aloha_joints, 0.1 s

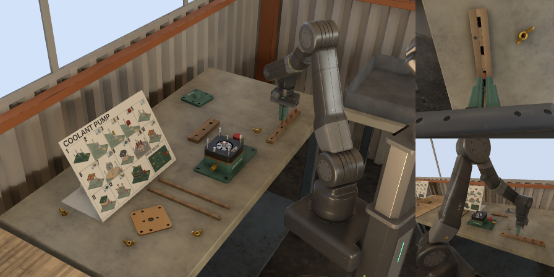R joints 18 37 88 0 55 -126, 501 -216 63, 0 0 -100, 95 30 0, 4. Torso joints 444. Base. Camera -678 1226 1169, 63 -55 -55, -65 -76 1
[0.322, 0.651, 1.535, 0.002, 0.957, -2.202, 0.03, 0.444, 0.000, 0.000, 0.000]

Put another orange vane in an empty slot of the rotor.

[0.280, 0.580, 1.531, 0.002, 1.032, -2.065, 0.00, 0.444, 0.000, 0.000, 0.000]
